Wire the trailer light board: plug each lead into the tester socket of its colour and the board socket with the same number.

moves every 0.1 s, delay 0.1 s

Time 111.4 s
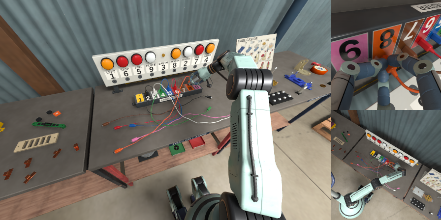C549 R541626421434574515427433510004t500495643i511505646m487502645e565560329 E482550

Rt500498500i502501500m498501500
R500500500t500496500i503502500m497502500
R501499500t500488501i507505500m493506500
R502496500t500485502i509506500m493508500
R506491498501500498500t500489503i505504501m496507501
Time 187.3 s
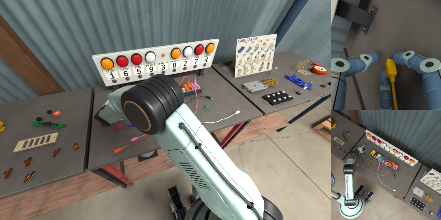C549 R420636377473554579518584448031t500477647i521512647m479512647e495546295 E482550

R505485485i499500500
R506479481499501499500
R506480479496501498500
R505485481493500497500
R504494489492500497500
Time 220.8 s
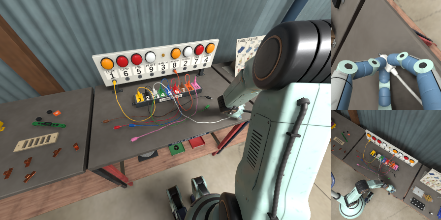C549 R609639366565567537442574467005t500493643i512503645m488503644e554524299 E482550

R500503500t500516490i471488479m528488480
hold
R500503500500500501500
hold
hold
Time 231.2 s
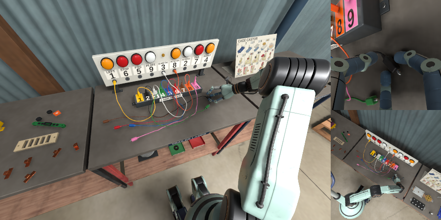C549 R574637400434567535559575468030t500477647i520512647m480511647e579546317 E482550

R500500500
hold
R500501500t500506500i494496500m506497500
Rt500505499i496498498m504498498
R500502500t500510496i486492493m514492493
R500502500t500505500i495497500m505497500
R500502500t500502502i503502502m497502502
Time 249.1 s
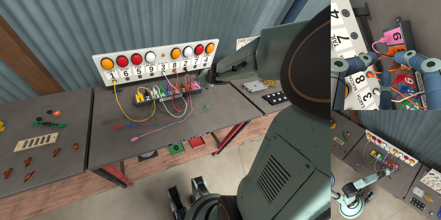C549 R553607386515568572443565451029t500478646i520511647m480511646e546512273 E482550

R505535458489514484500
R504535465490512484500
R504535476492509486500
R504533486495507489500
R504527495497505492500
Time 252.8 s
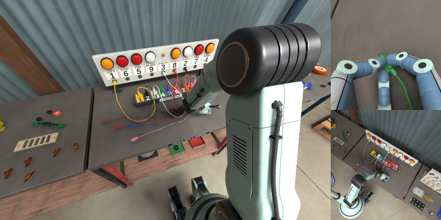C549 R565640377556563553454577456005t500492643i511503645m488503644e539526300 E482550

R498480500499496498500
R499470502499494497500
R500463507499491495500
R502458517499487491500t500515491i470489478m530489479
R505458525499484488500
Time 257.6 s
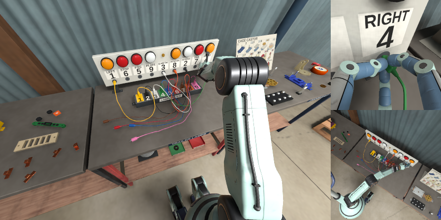C549 R572614455526532591585536463005t500494643i512504645m488504645e551549324 E482550

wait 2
Rt500508495i484493491m515493491
Rt500501500i499500500m501500500
Rt500498500i502501500m498501500
Rt500496500i503502500m497502500
R499500498t500490501i506505500m494505500
R499498496t500488502i506506500m494506501
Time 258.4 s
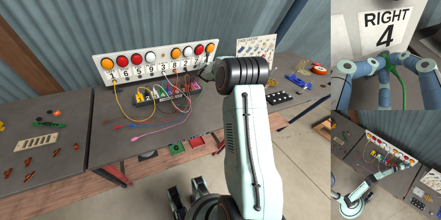C549 R572614454526532591585536463018t500486644i517507646m483507645e551549323 E482550

R496494491499500500500t500490502i505506501m496505501
R493491486497499501500t500495502i502503501
R486488479495497503500t500497501
R478485472494496504500
R468485467493494504500
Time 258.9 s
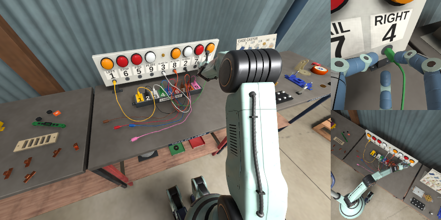C549 R566609445521538590586537464029t500478646i520511646m481511646e549539315 E482550

R461486465491492505500
R457489466490491506500
R454491466490490506500
R453493468490489506500
R452494469490489506500
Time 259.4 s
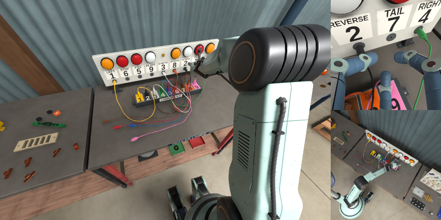C549 R542604426502554584587540472029t500477646i520511647m481511646e545525299 E482550

R452496470491488505500
R450497470491487506500
R449497470490487506500
R450498471490487506500
R450500470490486506500
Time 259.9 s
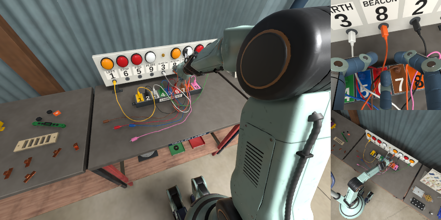C549 R516602409479566572588545484029t500477646i520511647m481511646e542519289 E482550

R450502470491485506500
R450503471491485505500
R450504471490485505500
R451505472489485505500
R450507471489485505500
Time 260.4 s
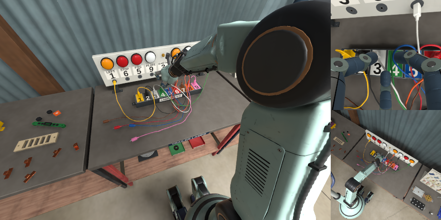C549 R489604392456574551586551499029t500477646i520511647m481511646e539518286 E482550

R450509471490485505500
R450510471490484505500
R451511472489484505500
R451513472489484505500
R451514473489484505500
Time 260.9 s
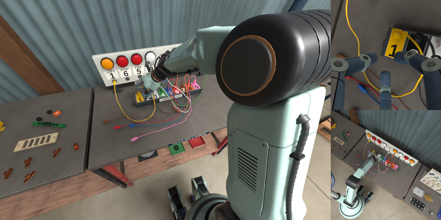C549 R463610375440577522580559512029t500477646i520511647m481511646e533522292 E482550

R451515472489484505500
R451517472490483505500
R452519473490484505500
R457521476491485505500
R461523479492486505500
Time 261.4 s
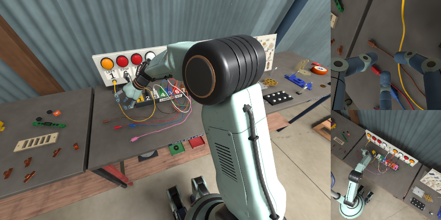C549 R435620357432572486569569523029t500477646i520511647m481511646e522533302 E482550

R469522483493489505500
R477522487494492504500
R485520492496494503500
R491517496497496502500
R495510498
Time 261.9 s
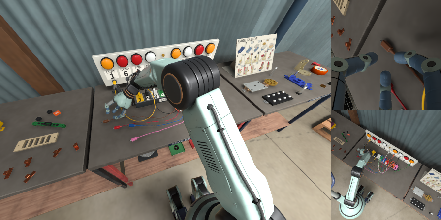C549 R426630352432567471562574525029t500477646i520511647m481511646e513544309 E482550

hold
R500500500500500501500
hold
hold
R494504498
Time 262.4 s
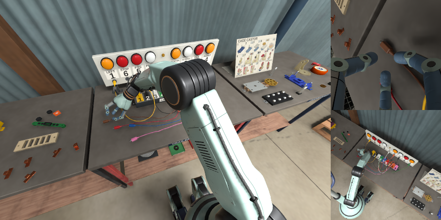C549 R425630352431566471561575525029t500477646i520511647m481511646e513545310 E482550

R487507496
R483510496
R483510496
R486510496
R488509495
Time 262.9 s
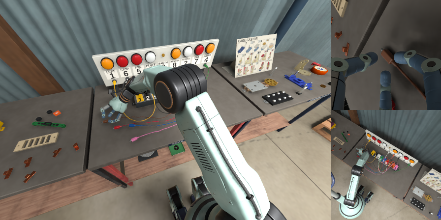C549 R417636349431566471562575525029t500477646i520511647m481511646e508549310 E482550

R492507497
R496505498
R498502499
hold
R500500500
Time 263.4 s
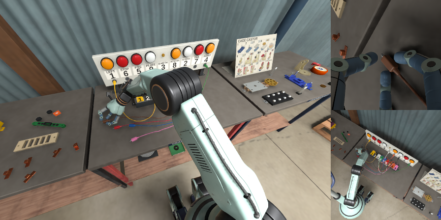C549 R415637348431566471561575525029t500477646i520511647m481511646e507551310 E482550

hold
Rt500505500i495497500m504498500
R500501500t500511500i490494500m510495500
R500502500t500509500i492496500m507496500
R500503500t500506498i491495496m508495497
R500503500t500512493i482490488m518490489
R500503500t500519488i473485479m527486480
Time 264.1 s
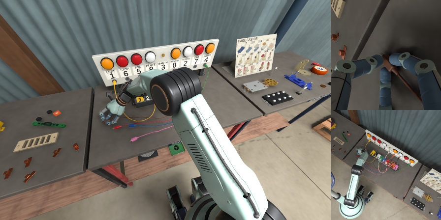C549 R415638348431566471562575525008t500490644i512504645m487504645e506551311 E482550

R500502500t500517489i472487479m528487479
R500502500
hold
Rt500513492m528490480
hold
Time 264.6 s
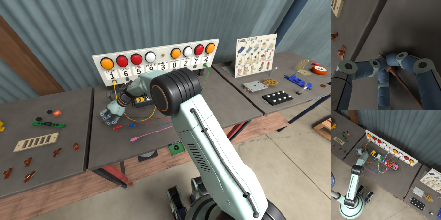C549 R415639349431566471561575525004t500494642i512502644m488502644e506552311 E482550

hold
R502491499499501499500
R505480497496502499500
R512471490493504498500t500512492i472490480
R519469482490505496500
R528473471486507495500
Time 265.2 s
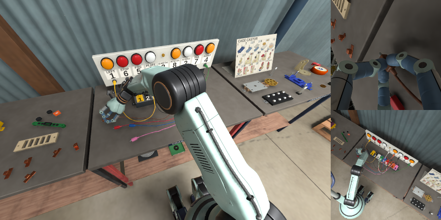C549 R420628344431566468565575514004t500494642i512502644m488502644e511543307 E482550

R536480464483508494500i472490479
R543486462482510493500
R547491464483511493500t500509494i471490479m529491479
R552494470484512493500
R555495476485514493500
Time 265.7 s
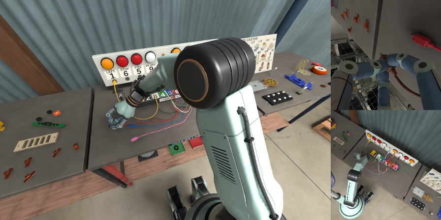C549 R441621327432563463572567483003t500496640i512502644m488502644e525526295 E482550

R558495483487516494500
R560493490489518495500t500509495
R560492498491520495500m530491479
R559492504493521495500
R560491509495522496500i470491478
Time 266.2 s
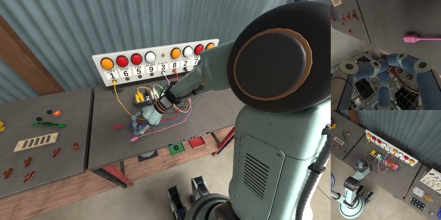C549 R475617322426563477563552443003t500496641i512503644m488502644e541515280 E482550

R558490512496523497500t500508495m530491478
R557490516498523497500
R555490520499523498500m530492478
R555489524500523498500
R555489526501523498500m531492478
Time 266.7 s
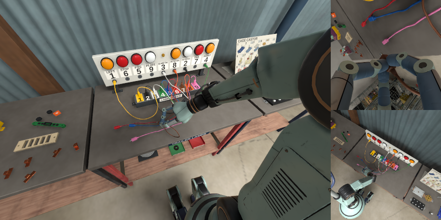C549 R502612331424565503538548421003t500496641i512503644m488503644e547510267 E482550

R552489528502521498500t500507496
R551489532502520498500i469491477
R549489535502518499500m531492477
R548489538502516500500
R546489541502514500500
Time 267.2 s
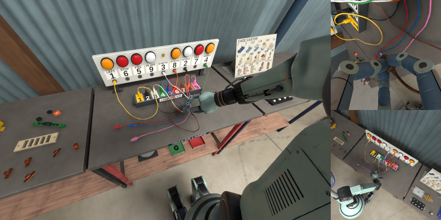C549 R529606349431566532508550414003t500496641i512503644m488503644e548510268 E482550

R544490543503513500500
R540491546503511501500t500506497
R537492548503510501500i468491476
R534493551503509502500m532492476
R531494554504507502500
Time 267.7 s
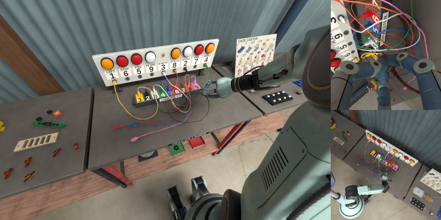C549 R551601373438563547489553416003t500496641i511503644m488503644e556515282 E482550

R525497557504505503500t500505497
R521500560504505504500
R515503560504504504500
R509505561504502505500
R504508562505502505500
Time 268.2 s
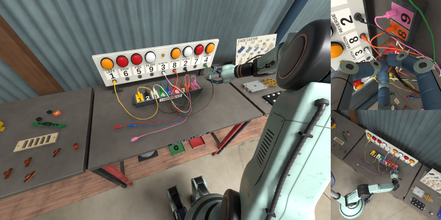C549 R561600404438556555480556420003t500496641i512503644m488503644e566528303 E482550

R500512561505502505500
R496514556504502506500t500504498
R494516551503501506500
R493516542502502505500i468491475
R492516535502502504500
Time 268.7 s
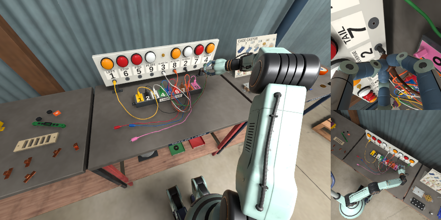C549 R560607433434547558473558423003t500496641i512503644m488503644e572550322 E482550

R493515526501502503500
R495513518501502503500
R497507510t500503498
hold
R500500500500500500500m533493475
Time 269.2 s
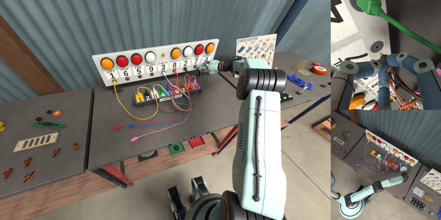C549 R557612444433543561468557424003t500495641i511503644m488503644e573560327 E482550

Rt500503499m533493476
R500500500i468492476m532493476
hold
R499500503500499500500
R499501506500498500500m533493476
R500501508500498500500i467492475
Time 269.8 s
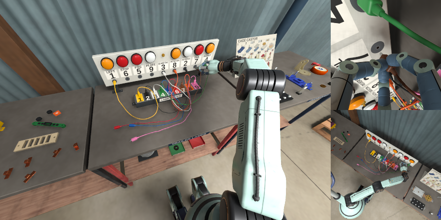C549 R557612445432543560469557424003t500495641i512503644m488503644e573562328 E482550

R500501507500498500500
R499500506t500502499i468492476m532494476
R498500506
R498500506
R497501506i468493476m532494477
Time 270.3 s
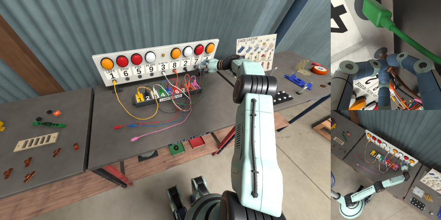C549 R556612448431543558471557423003t500496641i512503644m488503644e574568331 E482550

R496501508t500501500
R496500509
R495501510
R495501510
R495502508t500499501
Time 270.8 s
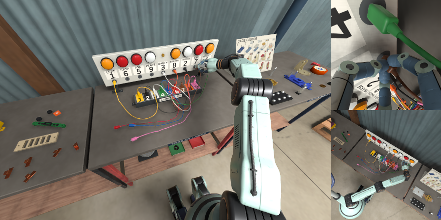C549 R556612451431543558471557423003t500497640i511505644m488505644e574572333 E482550

R495502507t500509493i473486480m527486480
hold
Rt500508494
R496502506
R497502503
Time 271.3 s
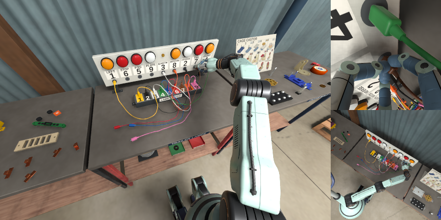C549 R556612451431543558471557423002t500499639i511505644m488505644e574572333 E482550

R497502500
R498502498
R499501497t500509494i473488481m527488481
R500501497m527489481
Rt500511493
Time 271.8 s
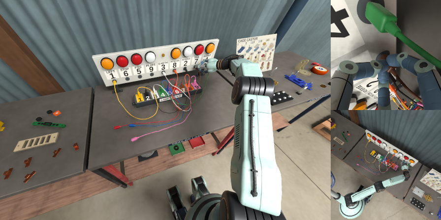C549 R556613449431543558470557423003t500496640i512503644m488502644e574569331 E482550

hold
R500500499
Rt500509494i479492487m521492487
R500500499t500503498i492497496m508497496
Rt500499500i501500500m499500500
Rt500497500i502502500m498502500
Rt500495501i504503500m496503500
R501499498t500488504i505506501m495506501
R502497496t500487504i505507501m495507501
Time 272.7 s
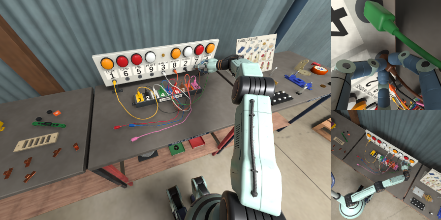C549 R556613448431543558471557423014t500489642i516506645m483505645e574568331 E482550

R505493493501499499500t500489504
R506490488501498497500i502503501m499503501
R504486478500497496500t500497502
R499483468499496495500m500501501
R489484459499494495500
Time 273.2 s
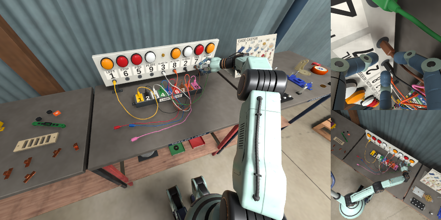C549 R558607439431546556477559423029t500478647i520511646m481511646e573555325 E482550

R480488454499492494500t500499500
R473491453499491494500
R468493452499491494500
R464496453499490494500
R462498454500488494500
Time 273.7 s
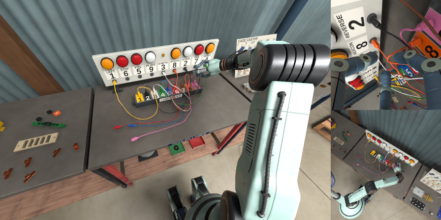C549 R541602411429554544497561420030t500477647i520511646m480511647e563533310 E482550

R461499456501487494500
R460500457501487494500
R459501458502486495500
R459502460503485495500
R457503461504484495500
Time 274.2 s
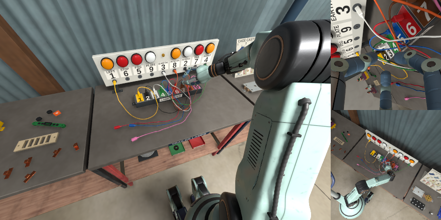C549 R520603387426560529522564426030t500477647i520511646m480511647e553523296 E482550

R456504462504483496500
R454506464504481496500
R453507466505480496500
R452508469506480497500
R452509471507480498500
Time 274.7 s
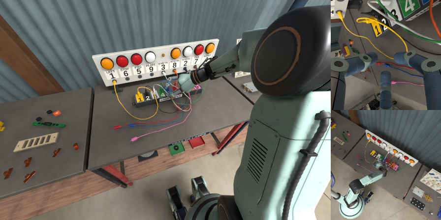C549 R495606368423563509549568446030t500477647i520511646m480511647e546519290 E482550

R452510473507479498500
R451511474507478499500
R450513475508478500500
R450514477509478500500
R450515478509478501500
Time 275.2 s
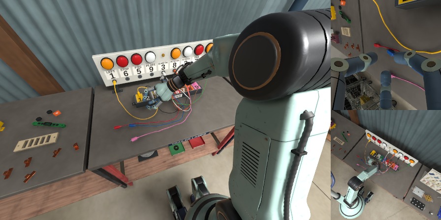C549 R469613353425565488566573481030t500477647i520511646m480511647e538522293 E482550

R451517479509478501500
R454520481509480501500
R460521483509483502500
R468522487508486502500
R476522491507489502500
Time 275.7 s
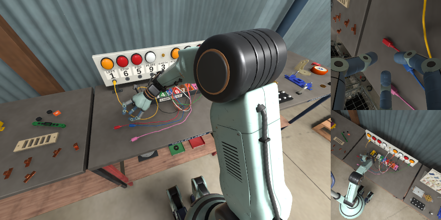C549 R449623344429566475565575513030t500477647i520511646m480511647e527529300 E482550

R484520494506493502500
R491516496504496501500
R496510498502498500500
R498503500501499500500
hold
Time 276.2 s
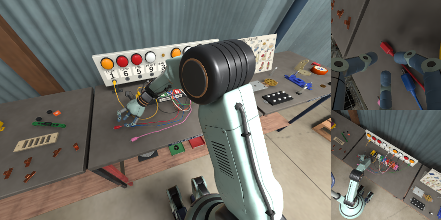C549 R444630342430567473562575523030t500477647i520511646m480511647e523533302 E482550

hold
R495504498
R488508497
R484511496500501500500
R483511495
